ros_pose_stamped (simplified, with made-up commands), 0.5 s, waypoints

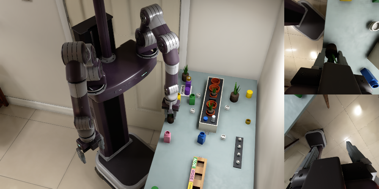R 299 -405 1053, 0 0 -100, 0 -100 0, 94. L 292 134 852, 0 0 -100, 87 49 0, 40. Base. Camera 1060 -754 2210, -53 47 -71, 70 72 -5
right_pose: {position: {x: 0.2995, y: -0.4051, z: 1.0530}, orientation: {x: -1.000, y: 0.000, z: 0.001, w: 0.001}}
right_gripper: {position: 0.0940}
left_pose: {position: {x: 0.2916, y: 0.1338, z: 0.8520}, orientation: {x: 0.504, y: 0.864, z: 0.001, w: 0.002}}
left_gripper: {position: 0.0399}
base: {forward: 0.0000, left: 0.0000, turn_left: 0.000}

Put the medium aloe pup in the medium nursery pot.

right_pose: {position: {x: 0.2997, y: -0.4050, z: 1.0530}, orientation: {x: -1.000, y: 0.000, z: 0.001, w: 0.000}}
left_pose: {position: {x: 0.2917, y: 0.1338, z: 0.8928}, orientation: {x: 0.504, y: 0.864, z: 0.001, w: 0.001}}
left_gripper: {position: 0.0370}
base: {forward: -0.0001, left: 0.0000, turn_left: 0.000}
